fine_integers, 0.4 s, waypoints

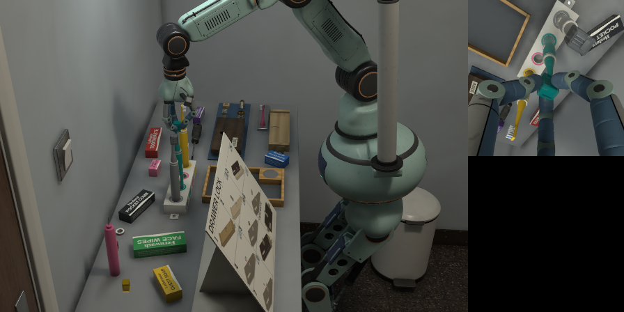R 498 213 250, 0 -2 -100, 100 1 0, 13, tips 0 -13 145, 14 8 146, -13 8 146. Base. Camera 226 1716 1099, 6 -84 -53, -100 -8 0
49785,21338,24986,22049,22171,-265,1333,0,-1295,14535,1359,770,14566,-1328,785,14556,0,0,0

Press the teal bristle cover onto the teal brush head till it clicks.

49720,21236,22833,22048,22174,-271,74,0,467,13532,-1045,-637,12917,1091,-611,12903,30,13,7
